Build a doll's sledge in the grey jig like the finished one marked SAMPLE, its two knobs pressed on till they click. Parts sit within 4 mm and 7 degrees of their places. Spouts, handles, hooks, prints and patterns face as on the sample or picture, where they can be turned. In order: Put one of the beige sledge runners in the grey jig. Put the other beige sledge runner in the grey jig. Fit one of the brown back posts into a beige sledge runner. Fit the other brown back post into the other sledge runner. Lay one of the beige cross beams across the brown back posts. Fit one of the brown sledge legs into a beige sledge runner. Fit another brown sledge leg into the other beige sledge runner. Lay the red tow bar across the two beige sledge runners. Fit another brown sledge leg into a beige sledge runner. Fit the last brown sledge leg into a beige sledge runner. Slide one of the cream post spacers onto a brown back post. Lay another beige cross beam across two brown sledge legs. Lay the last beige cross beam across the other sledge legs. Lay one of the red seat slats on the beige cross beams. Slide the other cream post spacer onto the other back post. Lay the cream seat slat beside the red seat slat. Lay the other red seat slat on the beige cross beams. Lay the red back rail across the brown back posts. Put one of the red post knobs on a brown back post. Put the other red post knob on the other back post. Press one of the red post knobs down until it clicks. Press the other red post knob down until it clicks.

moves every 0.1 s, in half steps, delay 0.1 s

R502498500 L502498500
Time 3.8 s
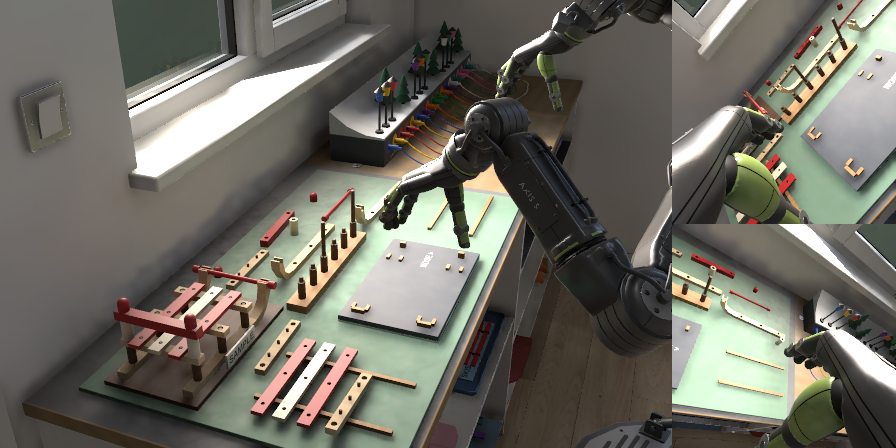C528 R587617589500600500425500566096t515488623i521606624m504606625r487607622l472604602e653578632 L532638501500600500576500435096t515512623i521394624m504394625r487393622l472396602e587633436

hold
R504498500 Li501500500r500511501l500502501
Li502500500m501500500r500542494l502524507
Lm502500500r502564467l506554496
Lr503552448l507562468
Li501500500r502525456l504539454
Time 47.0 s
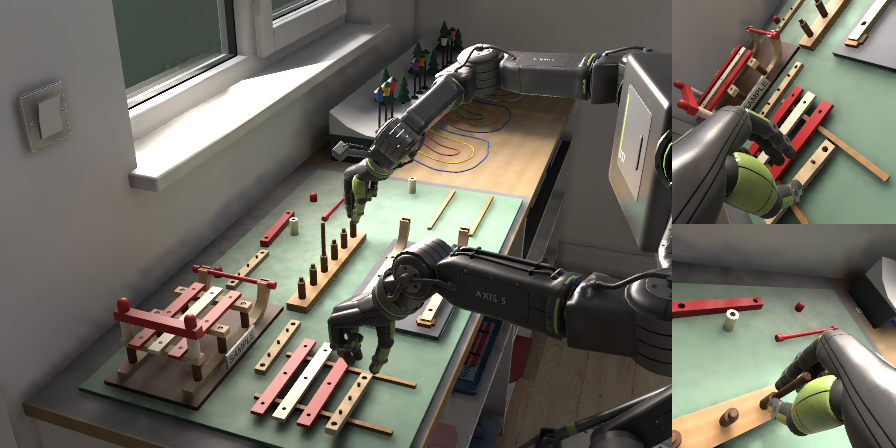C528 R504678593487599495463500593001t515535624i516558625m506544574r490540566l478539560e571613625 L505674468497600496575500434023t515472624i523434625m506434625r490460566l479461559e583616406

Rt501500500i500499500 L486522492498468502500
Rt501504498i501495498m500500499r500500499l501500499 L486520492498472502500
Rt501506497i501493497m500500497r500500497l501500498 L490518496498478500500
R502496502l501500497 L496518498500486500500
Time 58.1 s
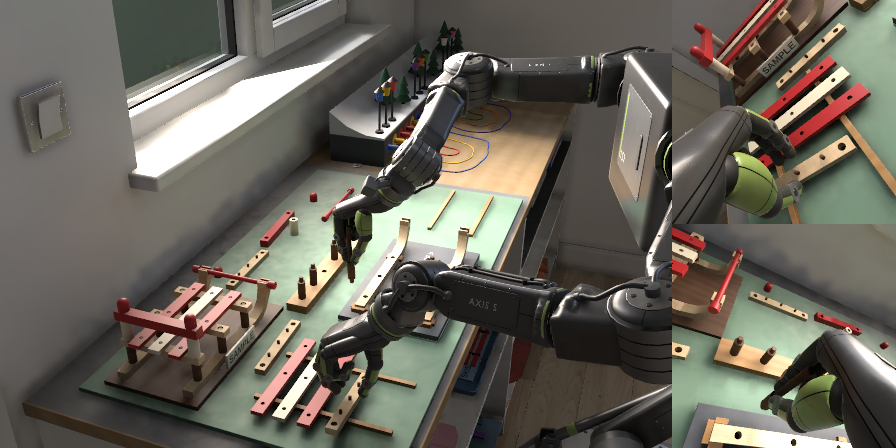C528 R503671538491599489421500562000t515538624i516556626m507544566r490541558l479540553e560609596 L501683466497600494592500460023t515472624i523434625m506434625r490460566l479461559e580619408

R520506476500500500500m500500497r500501498l500501498
R510506490
hold
hold
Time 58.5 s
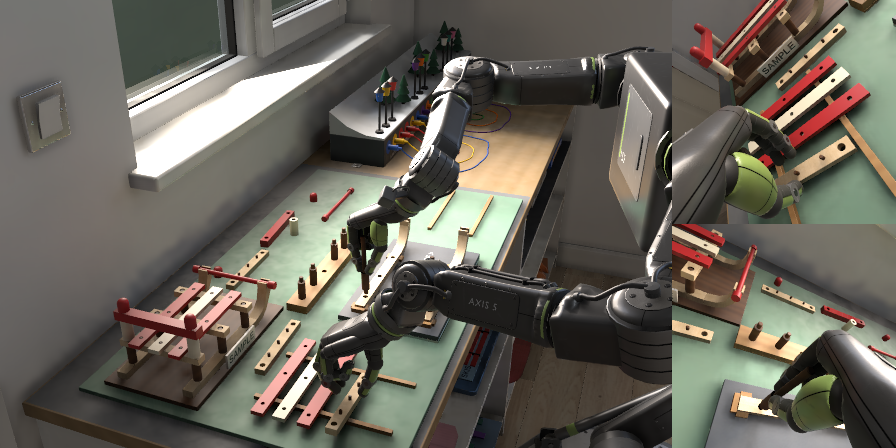C528 R507672531491599489421500562000t515538624i516556626m507544563r490542556l478541551e559609591 L501683466497600494592500460023t515472624i523434625m506434625r490460566l479461559e580619408

R502498502500500502500
R504500502
R504502502502500504500
R504502500502500504500
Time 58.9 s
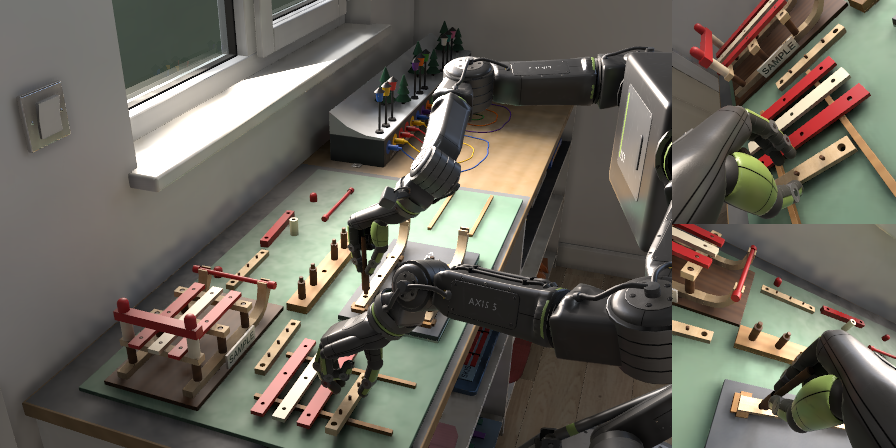C528 R508672531490599489422499562000t515538624i516556626m507544563r490542556l478541551e559609591 L501683466497600494592500460023t515472624i523434625m506434625r490460566l479461559e580619408

R504500500500500504500
R502500502500500504500
R502502502
R502504500500500502500
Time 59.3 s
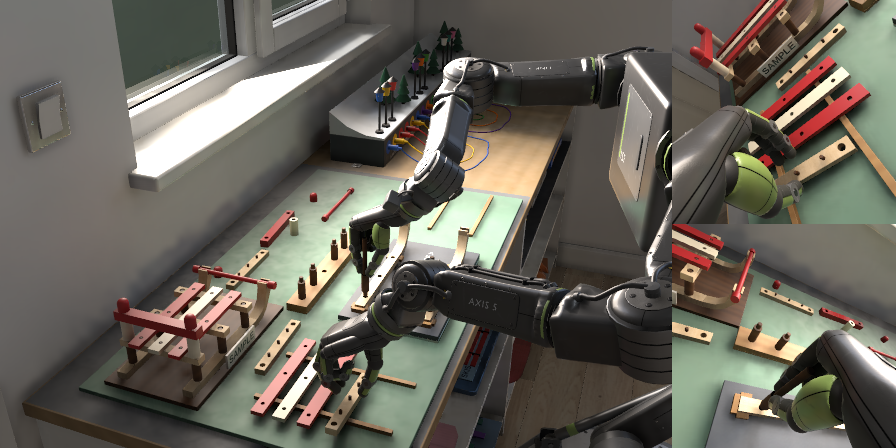C528 R508673531487599490422496562000t515538624i516556626m507544563r490542556l478541551e559610591 L501683466497600494592500460023t515472624i523434625m506434625r490460566l479461559e580619408

R502504500
R502504502
R502504502
hold
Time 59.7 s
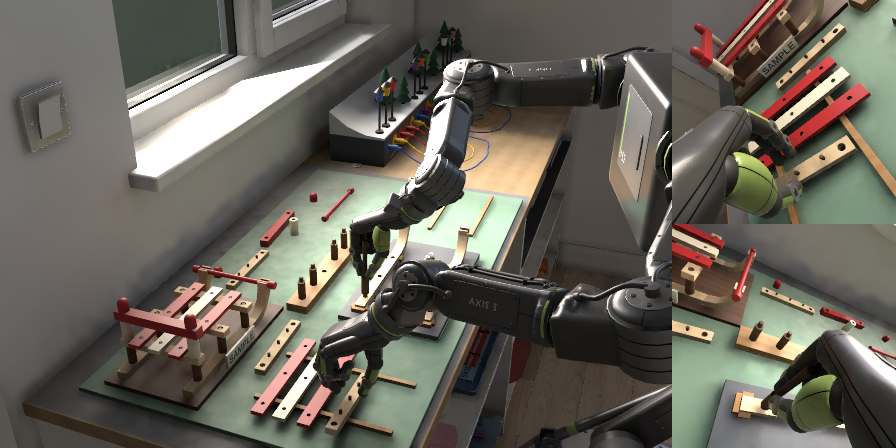C528 R508674531486599490422495562000t515538624i516556626m507544563r490542556l478541551e559610591 L501683466497600494592500460023t515472624i523434625m506434625r490460566l479461559e580619408

hold
R504504502
R504508502
R504510502
R504512502500500502500
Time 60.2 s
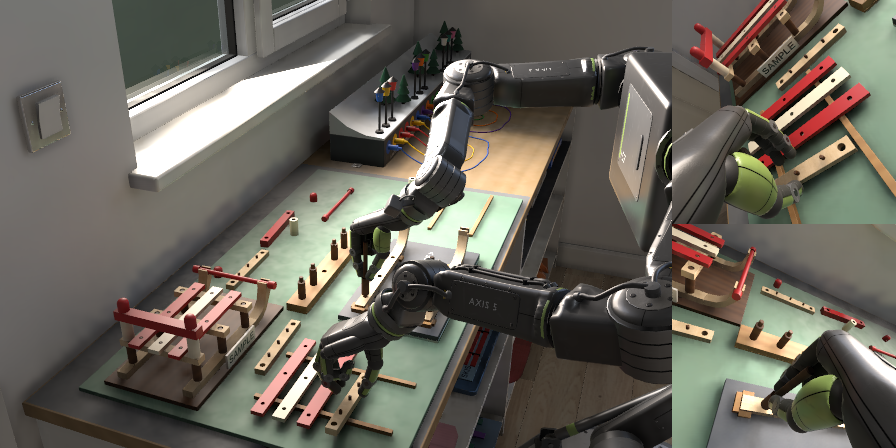C528 R508675531486599490422495562000t515538624i516556626m507544563r490542556l478541551e559611591 L501683466497600494592500460023t515472624i523434625m506434625r490460566l479461559e580619408

R504514502
R504516504
R502518504
R502516502
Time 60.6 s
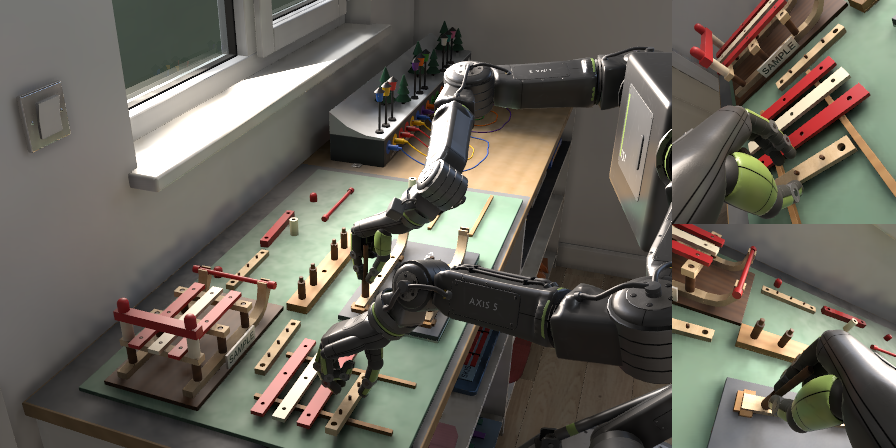C528 R508676531485598490422494562000t515538624i516556625m507544563r490542556l478541551e559612591 L501683466497600494592500460023t515472624i523434625m506434625r490460566l479461559e580619408

R504516502
hold
hold
R504508502t502515495i503484493m500501500r499501500 L498508502
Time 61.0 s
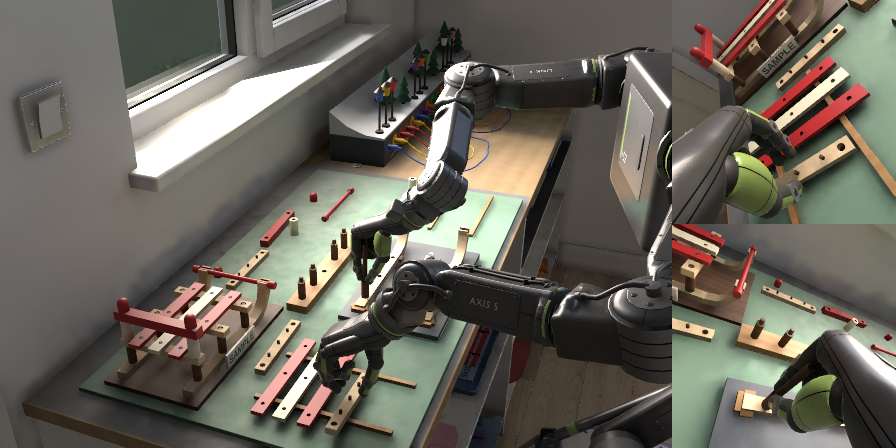C528 R508676531484598490422494562000t515538624i516556626m507544563r490542556l478541551e559612591 L501683466497600494592500460023t515472624i523434625m506434625r490460566l479461559e580619408

R502502502500500500500t501512496i502487495 L498518502498498498500
R502502502t500504499i500496499m499500500r500501500 L500518500
Rt500499500i500501500m500499500r501499500 L502512500
Rt500497500i500503500 L502510500
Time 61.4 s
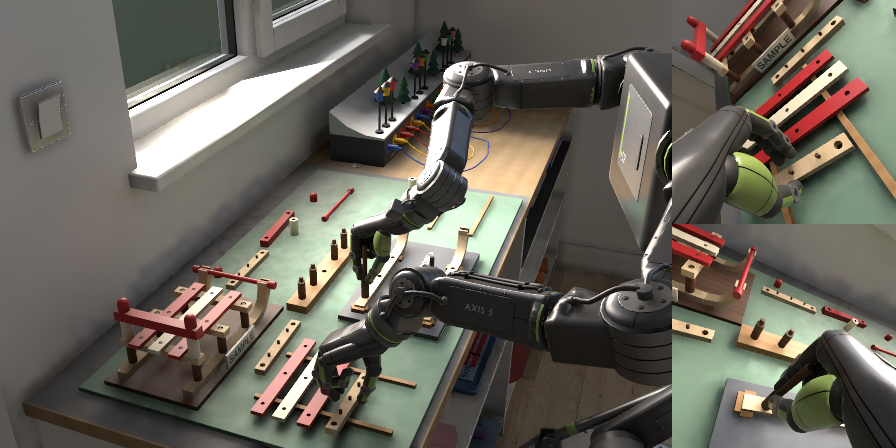C528 R508676531484598490422494562000t515538624i516556626m506545563r490543556l478541551e559612591 L500686466498600493592499461023t515472624i523434625m506434625r490460566l479461559e579620409

R502500502t500495500i499505500 L502510500t500495500i500505500m500505500
R502484502t500494500i499506500m500500502r499500503l500499503 L500506502
R502464502t500494500i499505500m500499507r499499504 Lt500495500i500505500m500505500
R504440502t500497500i500502500m500500506r500499507l501498506 Lt500501500i500505500m500505500
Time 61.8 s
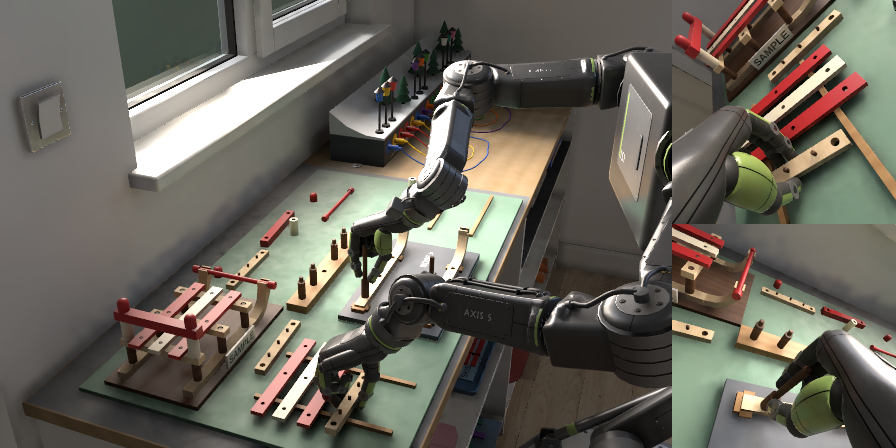C528 R508674531484598490422494562005t515533624i515562626m507544564r490542558l478541552e559611591 L500688466498600493592499461016t515469625i523438626m506438625r490460566l479461559e579621409

R504424504t500499500m500500504l500500504e500468506 Lt500497499i500502499m500501499
R498412518500500498500t500501500i500499500m499500502r500500504l500499503 Lt501490497i500504498m500504498r500500498l500499499
R493418536502500496500m499500502l500500502 L500496502t502482495i499505498m500505497r500500497l500500497
R489448562504500494500r500500502 L504484508500506500500t502481494i499507498m500507497
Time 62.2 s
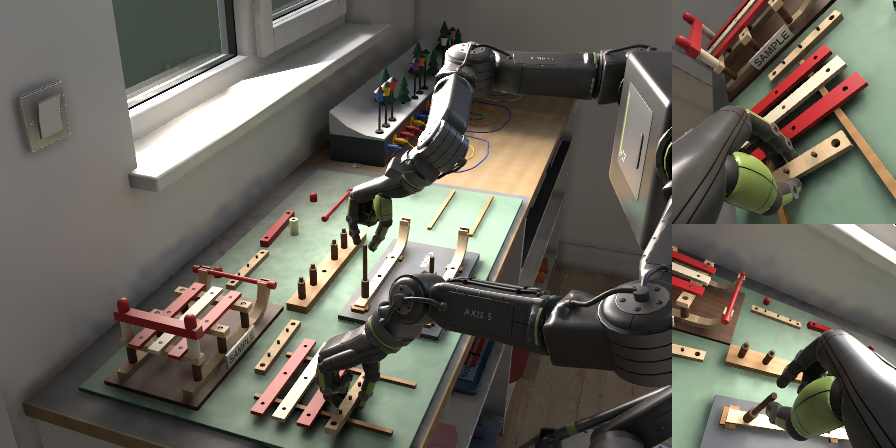C528 R507658534485598490422495562007t515531624i515563626m506543570r490541564l478540557e559603594 L500688466498600493592499461015t515469624i524440625m506439625r490460565l479461559e579621409

R484484584506500494500m500500502r500500502l501500502 L506472516500512500500m499508497r500500497l501500497
R482512592504500492500t500499500m500500502 L511468528502520500500t501484495i499509497r500500497
R482530592504500492500m500500502 L515470538502526500500l501499498
R482536592506500492500m500500502 L517470544502532500500r500500497l500500498
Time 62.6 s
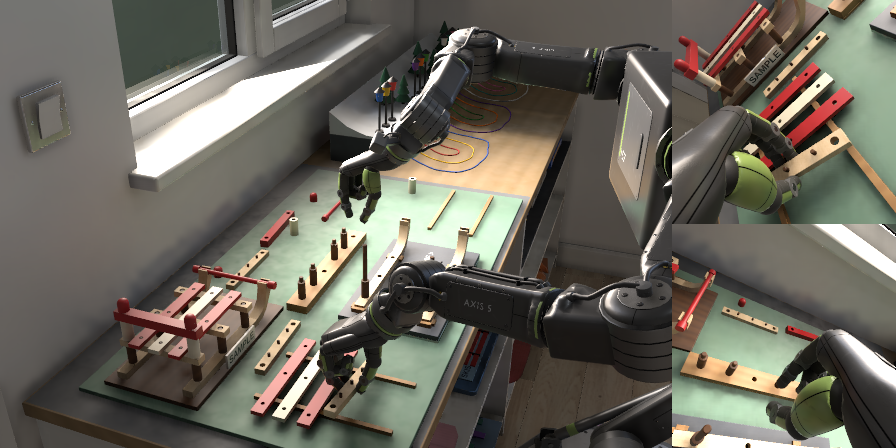C528 R504656552491599493422497562007t515531624i515563626m506543572r490541566l479539559e562599606 L502683470497600494587499450013t515467624i524439625m506439625r490460561l479461555e579619409

R484536588506500492500m500500502 L519470548502536500500
R484534588506500492500 L519468550502538500500r500500497l500500498
R484534586504500494500 L519468550500538498500
R487534572504502496500 L519468550500536498500
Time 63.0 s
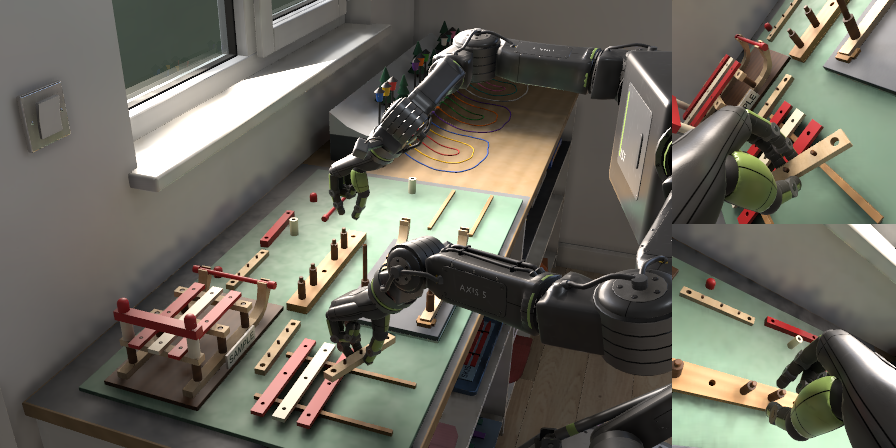C528 R501664571497600498421499562007t515530624i515563626m506543574r490541566l479539559e566602617 L506677480496600496570500428013t515467624i524439625m506439625r491460558l479460553e577618410

R489534554504502496500 L519468550502536498500r499499499l500499499
R493532530 L519470550502538498500
R500528512 L519468548502538498500
R502516504500500500500 L519468548500536498500i498509497r500499499l500499499e472494523
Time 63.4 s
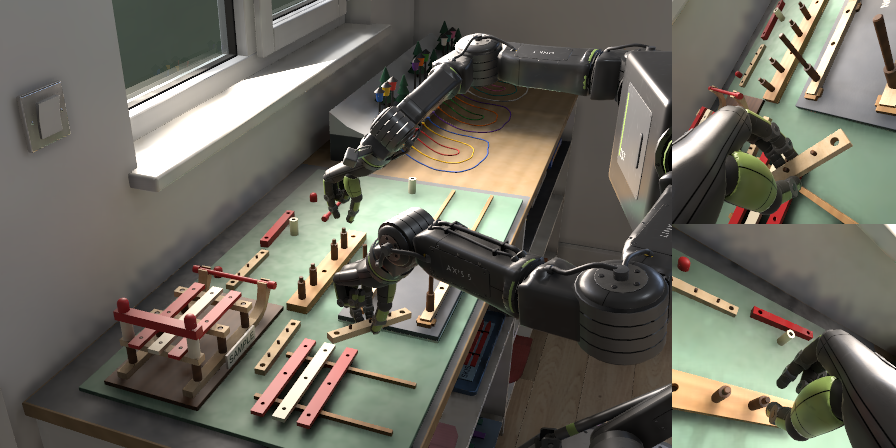C528 R499672581500600500422500562007t515530624i515563626m506543574r490541566l479539559e569606622 L510671491497600497547499412013t515467624i524439625m506439625r490459557l479459552e572617414

L519468550500536498500e467490527
L519470550500536498500
L519470550500536498500m500508496r500498499
L519468550502536498500
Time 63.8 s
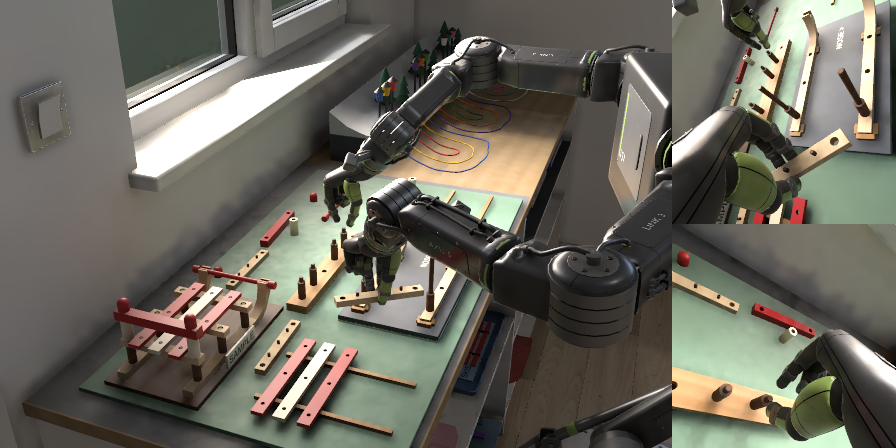C528 R499674581500600500422500562007t515530624i515563626m506543574r490541566l479539559e569607622 L514664502497600498520499402013t515467624i524439625m506439625r490458556l478459551e566616419

L519468550502538498500
L519470548500538498500
L519468550500536498500
L519468550500536498500
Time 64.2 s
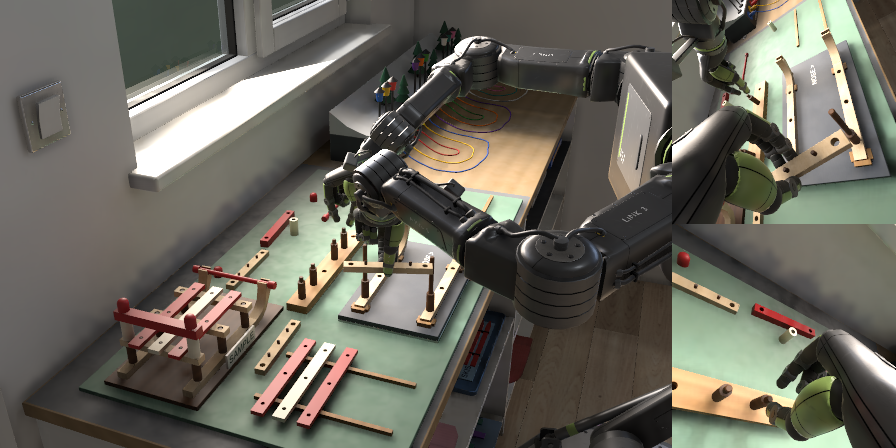C528 R499674581500600500422500562007t515530624i515563626m506543574r490541566l479539559e569607622 L518658513499600499491499400013t515467624i524440625m506439625r490457556l478459551e559616428

L519470548500536498500
L517476544500532500500
L515484538500526500500e477488542
L512504524500518498500
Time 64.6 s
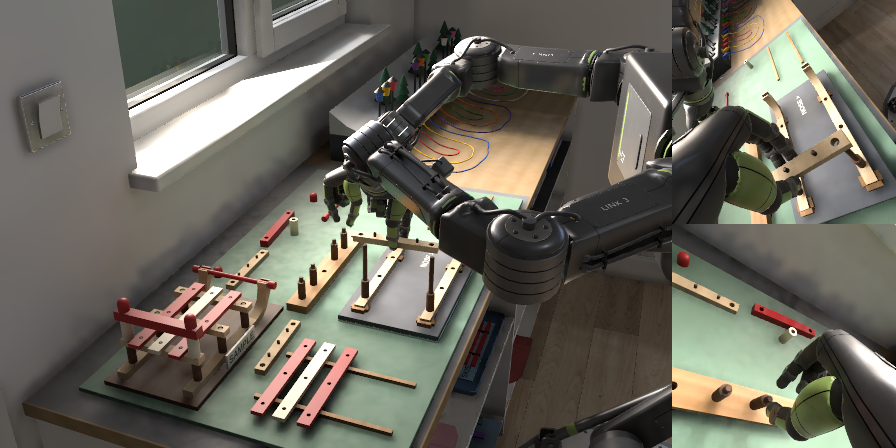C528 R499674581500600500422500562007t515530624i515563626m506543574r490541566l479539559e569607622 L522652523499600500466500406013t515467624i524440625m506439625r490457556l478459551e552615438

L506522510500508500500
L504520502500502500500
L502504500
hold
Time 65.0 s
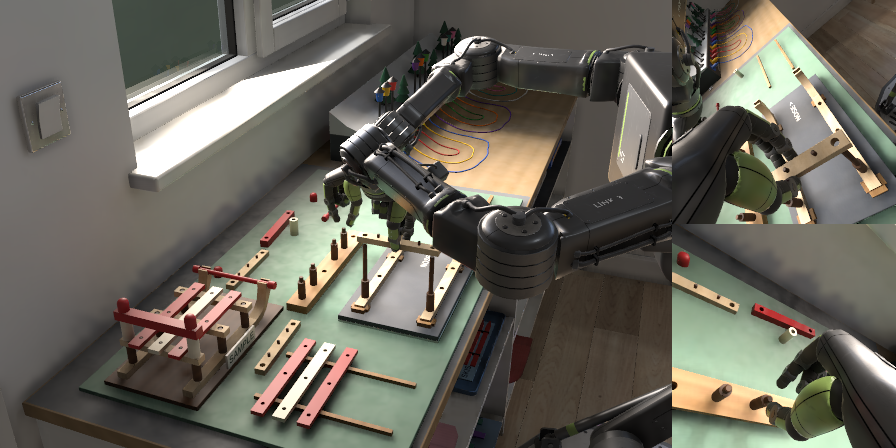C528 R499674581500600500422500562007t515530624i515563626m506543574r490541566l479539559e569607622 L523655525500600500460500408013t515467624i524440625m506439625r490457556l478459551e550615442

hold
L502502498
L500506498498498502500
L500508498
L502506500498500500500
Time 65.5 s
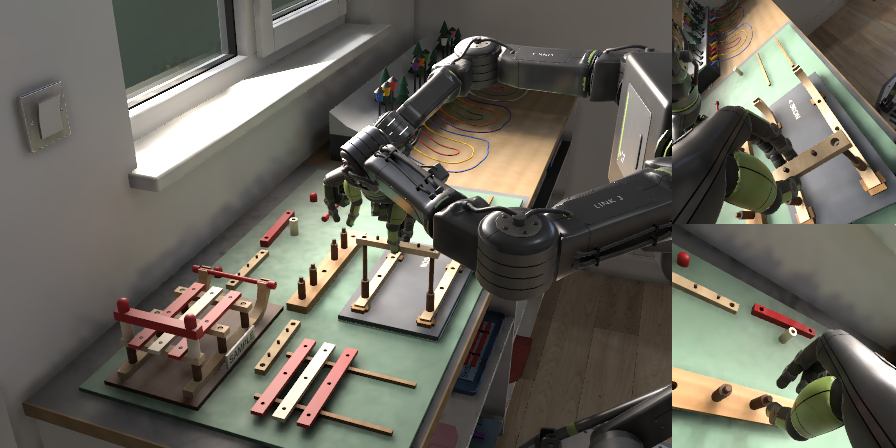C528 R499674581500600500422500562007t515530624i515563626m506543574r490541566l479539559e569607622 L522656525499600499461499408013t515467624i524440625m506439625r490457556l478459551e551615442

L504506500
L502506500
L502504500
hold
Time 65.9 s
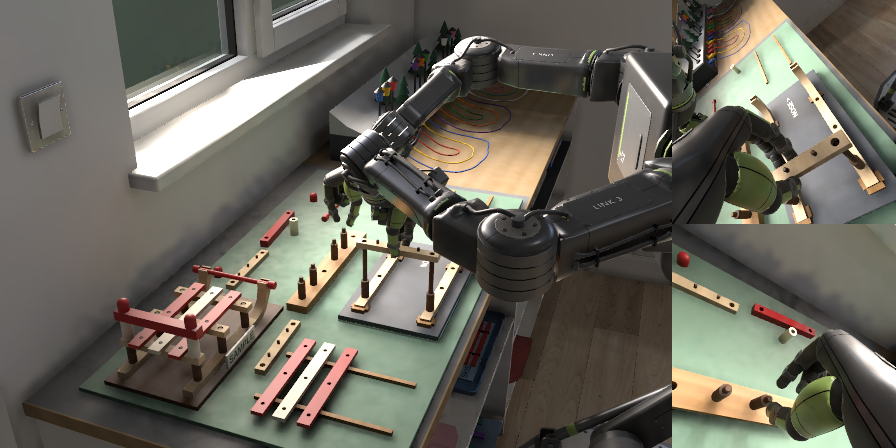C528 R499674581500600500422500562007t515530624i515563626m506543574r490541566l479539559e569607622 L522658525500600498461498408013t515467624i524440625m506439625r490457556l478459551e551616442

hold
hold
L502510500
L502524500
L502534500
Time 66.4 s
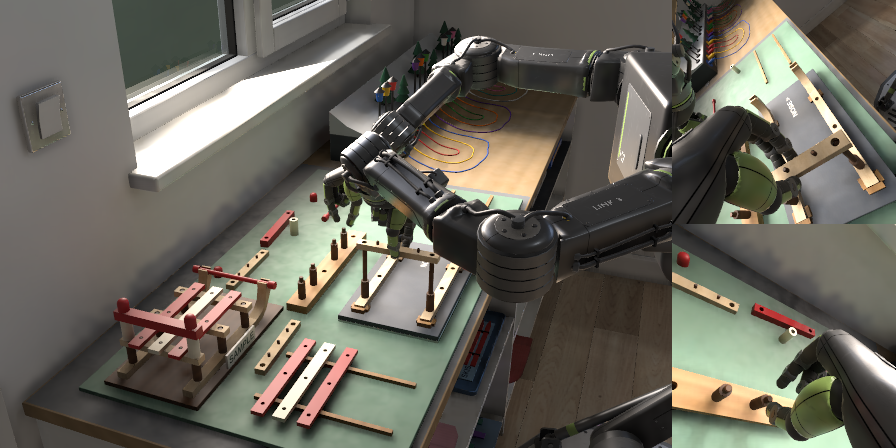C528 R499674581500600500422500562007t515530624i515563626m506543574r490541566l479539559e569607622 L522659525500600498461498408013t515467624i524440625m506439625r490457556l478459551e551617442

L502534500
L502534500
L502534500
L502532500
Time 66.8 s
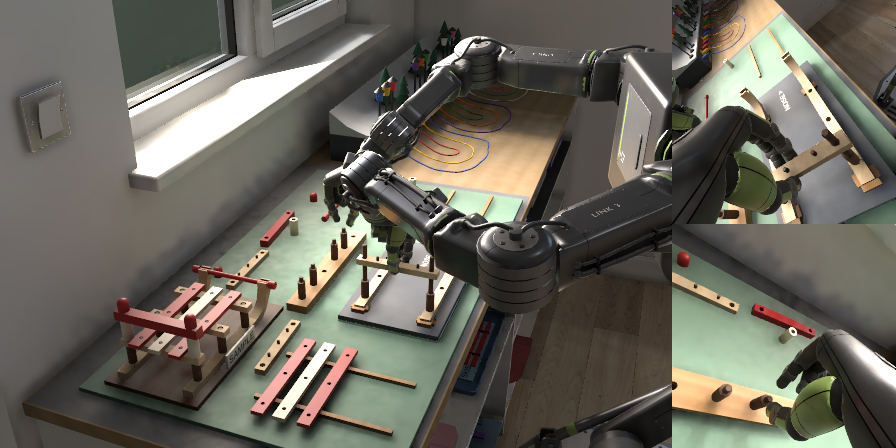C528 R499674581500600500422500562007t515530624i515563626m506543574r490541566l479539559e569607622 L522667525500600498461498408013t515467624i524440625m506439625r490457556l478459551e551621442

L502528500
L502520500
L502512500
hold
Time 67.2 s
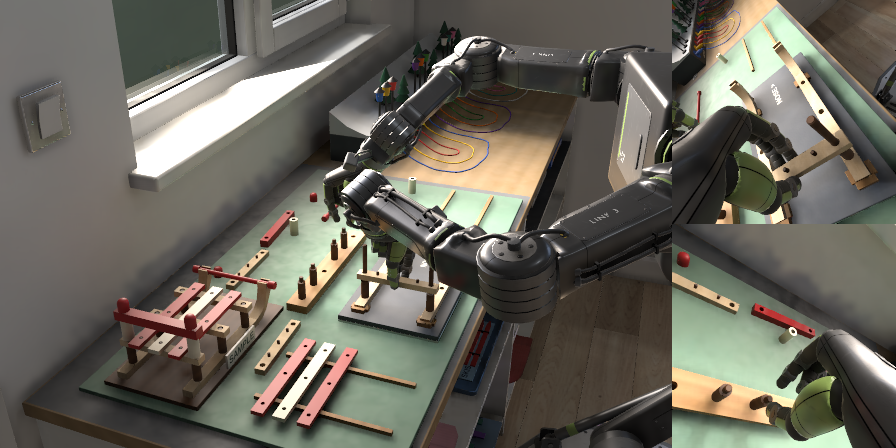C528 R499674581500600500422500562007t515530624i515563626m506543574r490541566l479539559e569607622 L522674525500600498461498408013t515467624i524440625m506439625r490457556l478459551e552624443

L502500500
hold
hold
R502508498 Lt501492498i499505499m500504499
R504518498t500504500i501494500 Lt501500500i500501500m500501500
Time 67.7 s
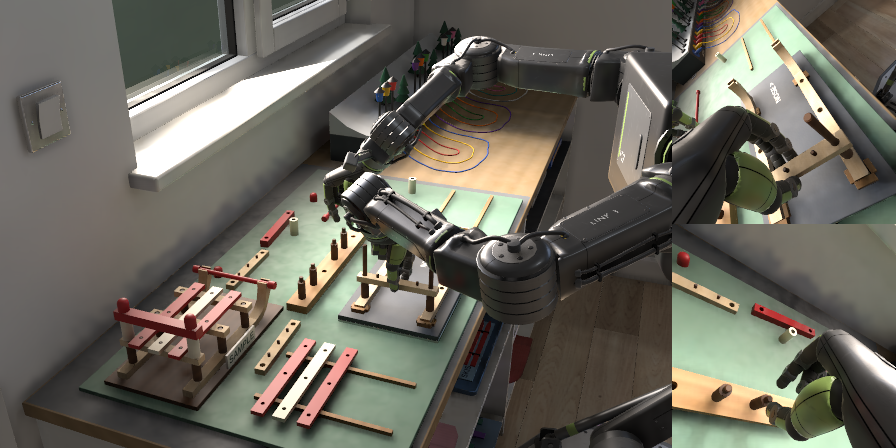C528 R499674581500600500422500562007t515530624i515563626m506543574r490541566l479539559e569607622 L522675525500600498461498408013t515467624i524440625m506439625r490457556l478459551e552625443

R504522498 Lt500502500i500498500m500498500
R502518500t500504500i501494500 L502496500t500504500i500496500m500496500
Rt500504500i500494500 L502480500t500504500i500495500m500495500e496484500
R502500500i500494500 L502458500m500497500
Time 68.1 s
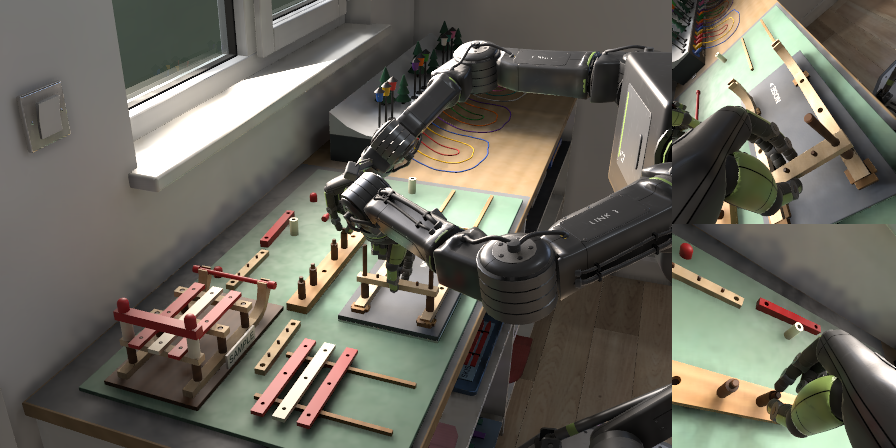C528 R499678581500600500422500562001t515534624i516557626m506543574r490541566l479539559e568610621 L522675525500600498461498408018t515470624i524438625m506437625r490457556l478459551e552625443

Rt500499500i500498499 L498432502500498500500m500498500r500502504l500500503
Rt500504499i501495498m500500499 L492416502500494500500t500503500i500497500m500497500r500501503l500501503
Rt501508497i502492496m500500497r500500497l500500498 L476412508502486500500i500497500m500497500r500502507l501502506
Rt501512496 L456424511500476500500r500500504
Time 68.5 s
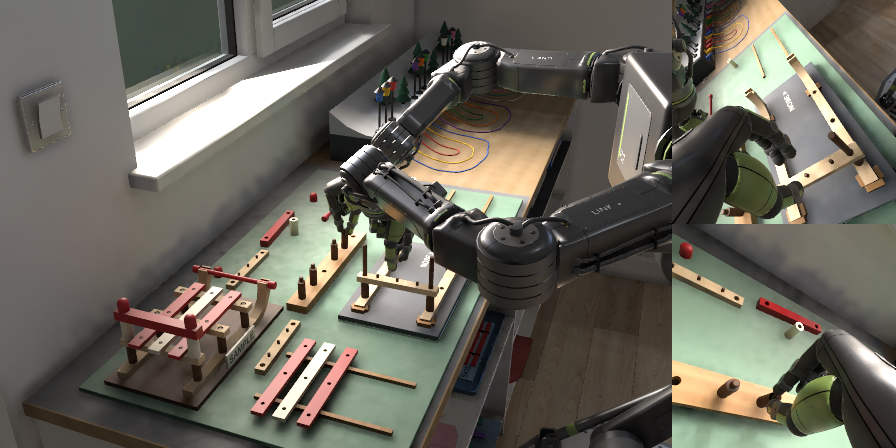C528 R499678581500600500422500562000t515533625i516553626m506543574r490541566l479539559e568610621 L521661525500600498463498407025t515473625i524433626m507433625r490458559l478459553e551618442

Rt502516495i502490496m500500497l501500497 L442452513500468500500r500500504l500500503
R502496500t501514496i501487496m500500497r500500497 L434478515500464500500r500500502l500500502e487480528
R502482500i502486496m500500497l501501498 L434492515500464500500r500500502l500500502e487482530
R508468498i502485495m500500497r500500497l500500498 L434496515500464502500
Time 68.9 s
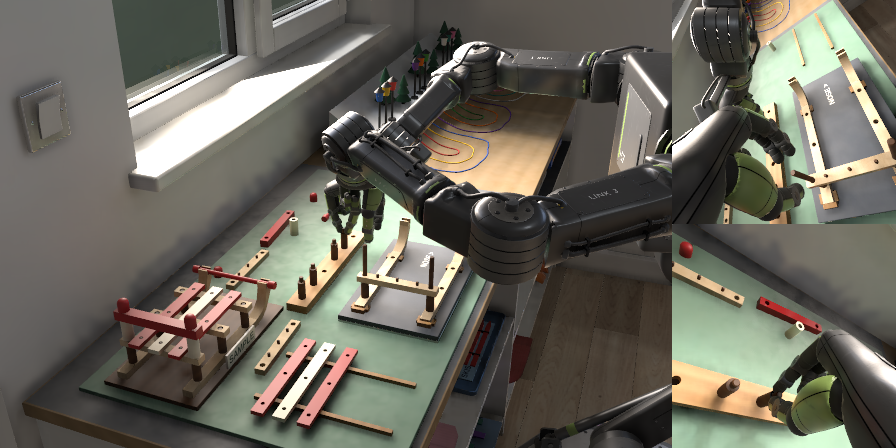C528 R499678581500600500422500562000t515537624i517555626m506543570r490541563l479539556e568610621 L509651528500600499485499401030t515475624i524431626m507431625r490459563l478460558e548612447

R528468485 L434498515500464502500r500501501
R551476467m500500497r500500497l500500498 L434496515502464502500r500501501
R569486457 L434498515502464502500
R575488454t503512497m500500497r500501497l500501498 L436502513500464502500
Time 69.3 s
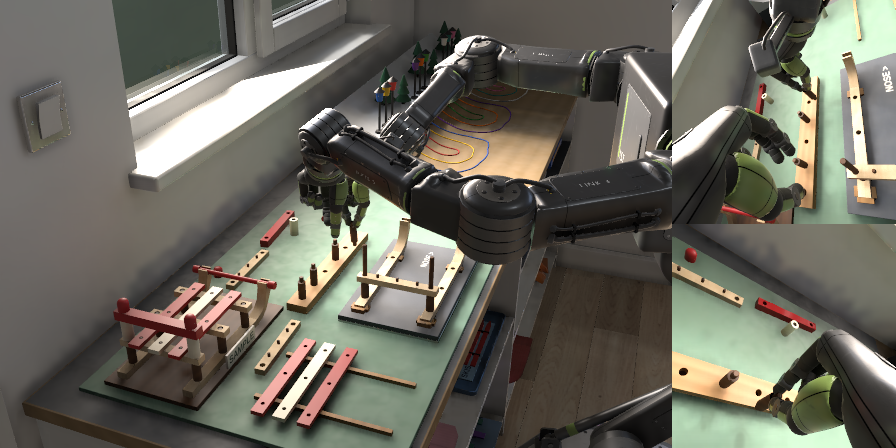C528 R505673577500600500422500562000t514536624i516554626m506543567r490540560l479540554e569607622 L494650532501600499512499401030t515475624i524431626m507431625r490459565l478461559e546610454

R569488457 L446522513500470502500r500500501
R559492463 L460540509500478502500
R543500473m500501498r499501499l500501499 L478546504500486502500
R524506485 L494536502e500510506
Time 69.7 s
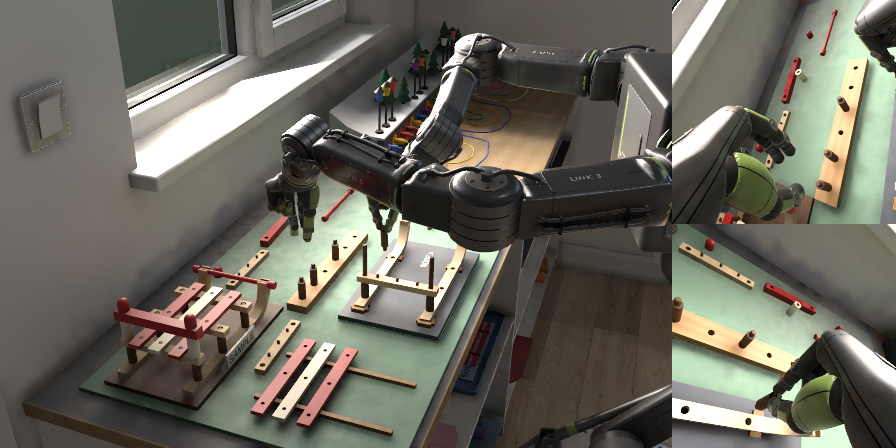C528 R519671568499600500422500562000t515536625i516554626m506543564r491541557l479541552e568606621 L481655535500600499534499406030t515475624i524431626m507431625r490460566l478460559e544611463

R512504494 L500518500e500506504
Rt502513496m500501500r500501499 Le500506504
L504500500
hold
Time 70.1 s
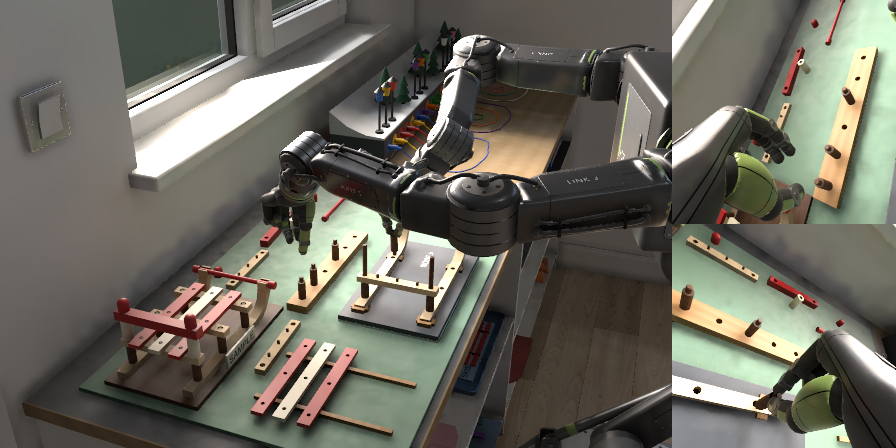C528 R522672566500600500422500562000t515536625i516554626m506545563r490542556l478541551e568606620 L480660535500600500537500407030t515475624i524431626m507431625r490460566l478460559e544613463

hold
R502500500500500502500
R502500500502500504500
R502500500502500504500
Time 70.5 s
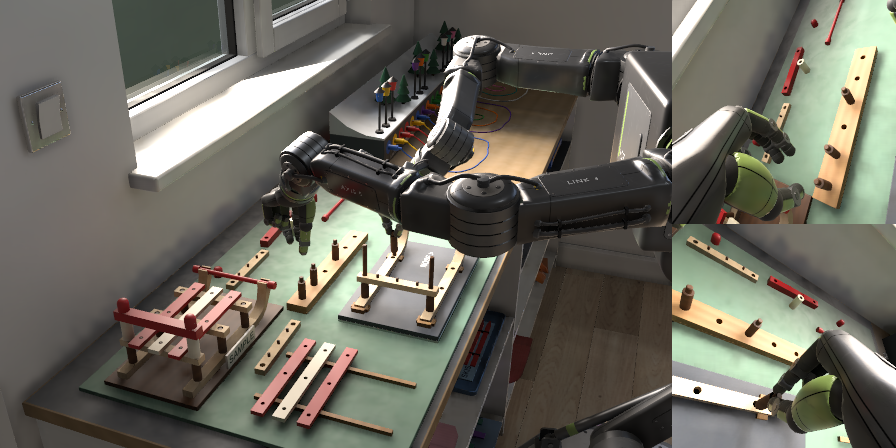C528 R522672566499600500422499562000t515536625i516554626m506545563r490543556l478541551e568606620 L480660535500600500537500407030t515475624i524431626m507431625r490460566l478460559e544613463

R502500498500500504500
R502500498500500504500
R502500500502500504500
R502502500
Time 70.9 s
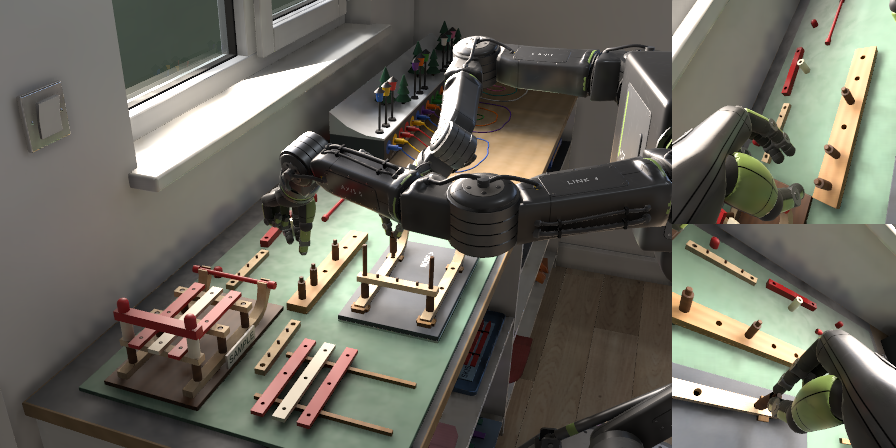C528 R522673566496600501422496562000t515536625i516554626m506545563r490543556l478541551e568607620 L480660535500600500537500407030t515475624i524431626m507431625r490460566l478460559e544613463

R502504500500500502500
R502506500
R502506500
R502504500
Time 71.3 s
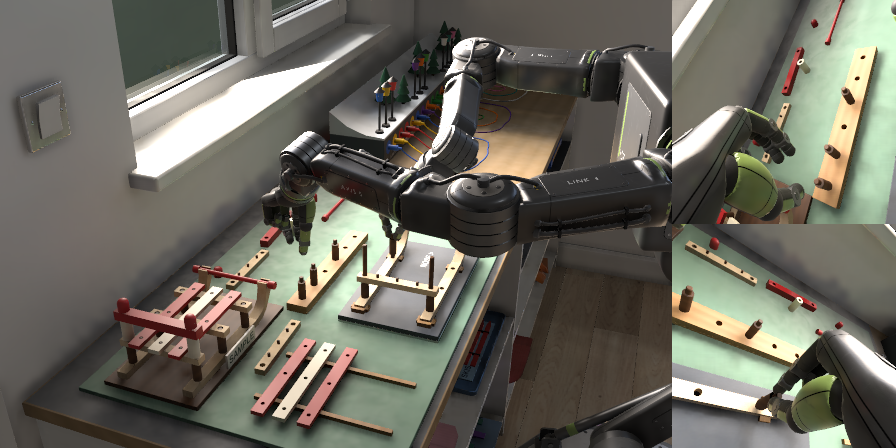C528 R522674566495600501422495562000t515536625i516554626m506545563r490543556l478541551e568607619 L480660535500600500537500407030t515475624i524431626m507431625r490460566l478460559e544613463

hold
hold
R502506500
R504508502
R504510502500500502500
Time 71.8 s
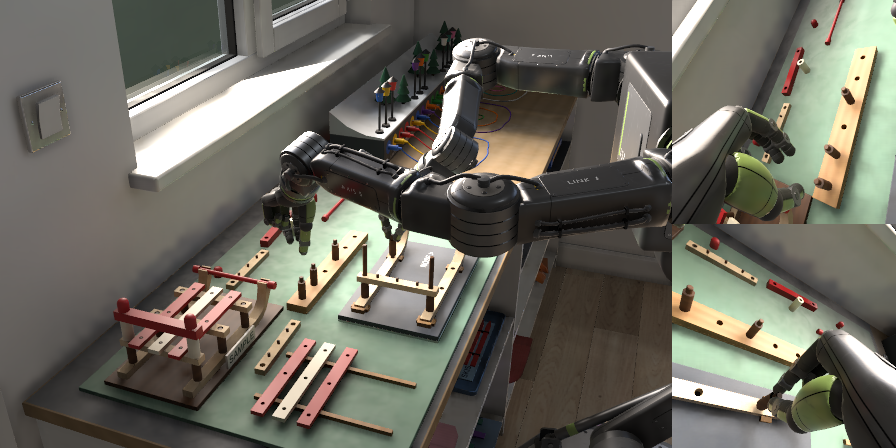C528 R522674566495600501422495562000t515536625i516554626m506545563r490543556l478541551e568608619 L480660535500600500537500407030t515475624i524431626m507431625r490460566l478460559e544613463

R504512502
R504514502
R504516502
R504518502
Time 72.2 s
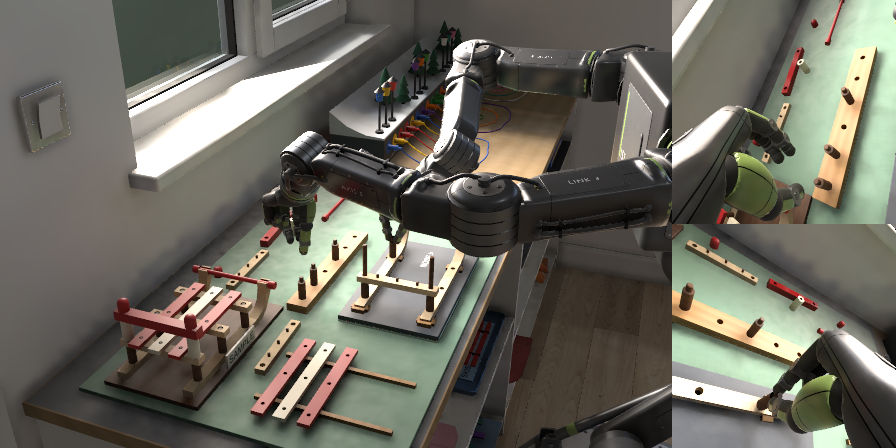C528 R522676566493600501422494562000t515536625i516554626m506545563r490543556l478541551e568609620 L480660535500600500537500407030t515475624i524431626m507431625r490460566l478460559e544613463

R504518502
hold
hold
hold
hold
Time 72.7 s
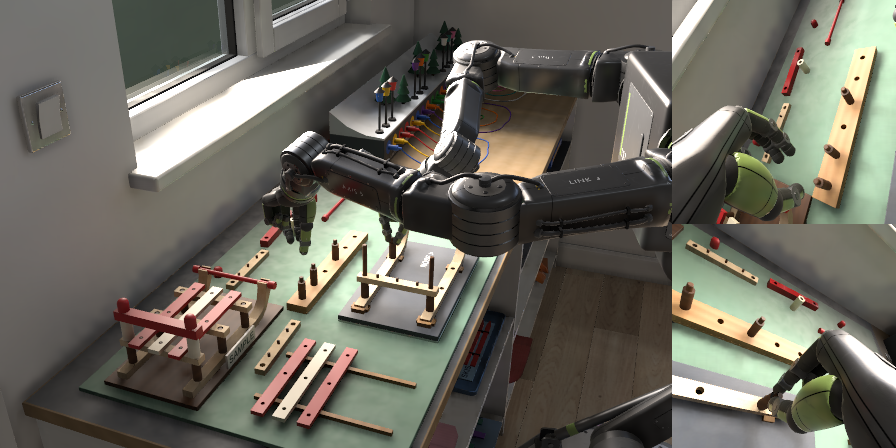C528 R522676566493600501422494562000t515536624i516554626m506545563r490543556l478541551e568609620 L480660535500600500537500407030t515475624i524431626m507431625r490460566l478460559e544613464

Lt500504501i500494501m499503498
Lt500515502i498482502m499516486
Lt500527500i496471500m499524469
Lt500531498i493471497m500521460
Lt500523497i494481496m501508468
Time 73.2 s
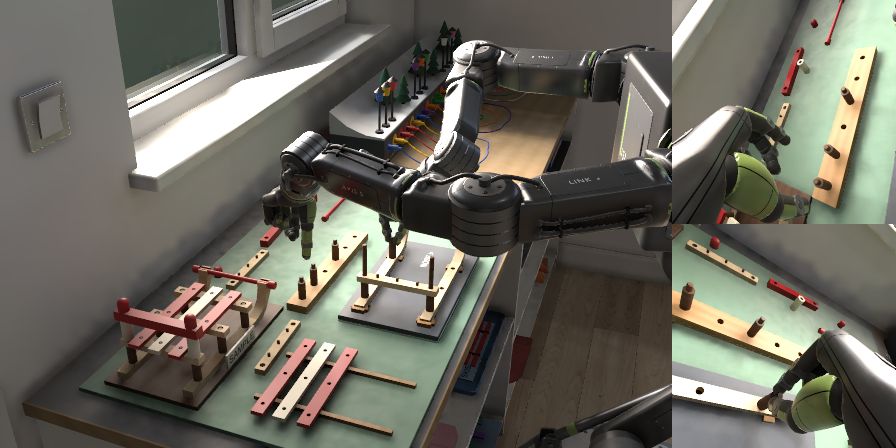C528 R522676566493600501422494562000t515536624i516554626m506545563r490543556l478541551e568609620 L480660535500600500537500407050t515494626i521408627m505452603r490460566l478460559e544613464

Li495491497m501500481
Lt500504499i498497499m500500491
Lm500501495
hold
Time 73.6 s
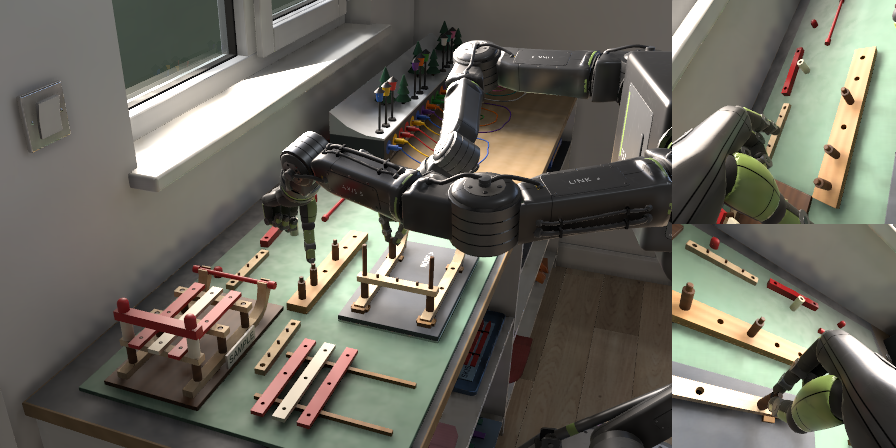C528 R522676566493600501422494562000t515536624i516554626m506545563r490543556l478541551e568609620 L480660535500600500537500407072t515512623i515394624m506456576r490460566l478460559e544613464

R506516502 Lt500495501i499506502
R504510500 L502502500t500489501i499512502
R504504500500500500500t501509497i502489496 L502506500t500488501i500512501
R504502500t500503499i500496499 L502506500t500487500i500512500
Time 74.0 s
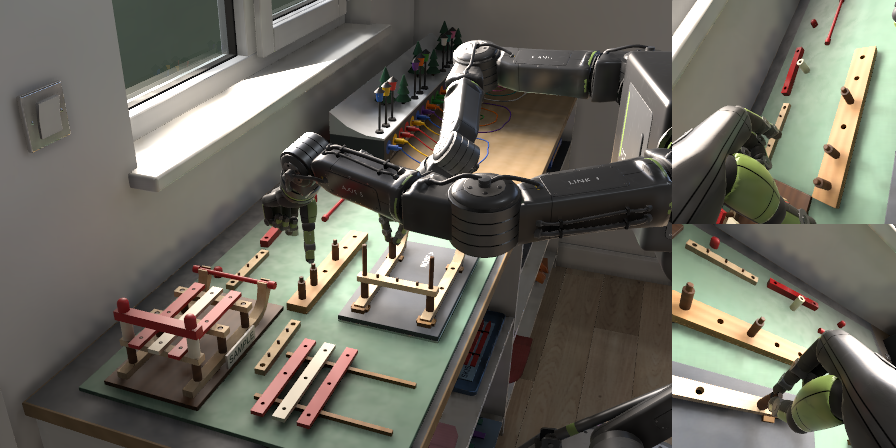C528 R522676566493600501422494562000t515536624i516554626m506545563r490543556l478541551e568609619 L480661535500600500537500407060t515504624i515403626m506456574r490460566l478460559e544613464

Rt500499500i500501500 L502506500t500488500i500510500
Rt500497500i499503500 L502506500t500488500i500512500
R502500500t500495500i499505500 L502506498t500487500i500512500
R502488502t501493500i499512499m500499505r500500503l500499502 L502506500t500489500i500511500
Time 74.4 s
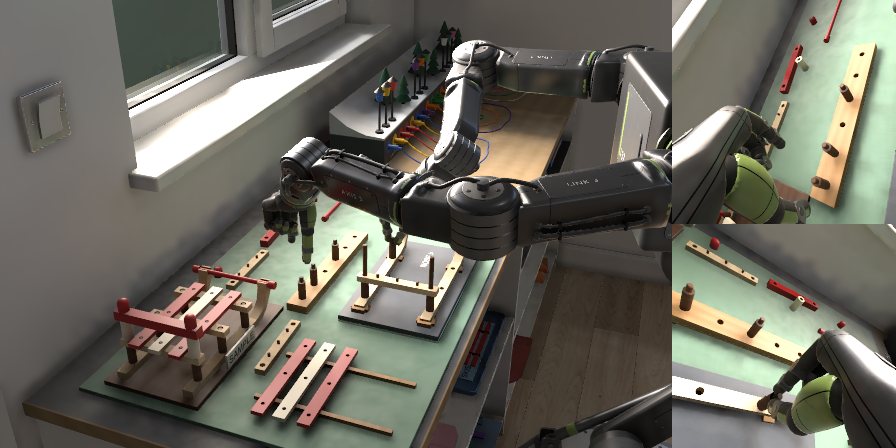C528 R522676566492600501422494562001t514534625i516554626m506545563r490543556l478541551e568609620 L480662535500600500537500407038t515490624i515417626m506456574r490460566l478460559e544614463

R500474510500498500500t501495500i499511498m500500506r500499504l501497503 L504506500t500490500i500512500
R489476536500496500500t501490500i499518498m500499504r500497505l500498505 L504508500t500491500i500512500
R479490564500494498500t500495500i499509499m500500502r500498506 L502510500t500491500i500512500
R470498581500490498500m500500502l500500502 L502510500t500491500i500506500
